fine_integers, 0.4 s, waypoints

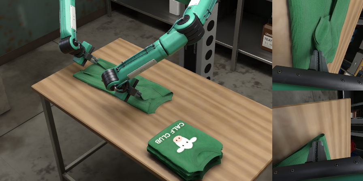R 523 -142 25, -67 0 -75, -75 1 67, 3. L 576 226 35, -67 0 -74, -74 1 67, 3. Base. Camera 1554 1310 1177, -53 -59 -61, -72 69 -5
52296,-14177,2511,17894,-18058,-6870,335,57556,22551,3514,17829,-17954,-6837,264,0,0,0

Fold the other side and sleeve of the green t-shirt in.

52222,-14188,2740,18729,-18910,-5770,1835,57556,22533,3749,18725,-18806,-5866,1564,-1,0,0
